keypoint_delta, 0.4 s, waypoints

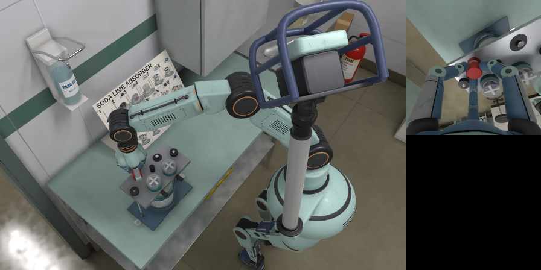R -226 1039 616, 0 100 0, 99 0 -11, 26, tips 0 -18 146, 18 11 146, -20 11 146. Base. Camera 1283, 0 80 60, 100 0 0

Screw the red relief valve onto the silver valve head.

R501502500514501498484501501t500519490i475487485m524487486 B500500500
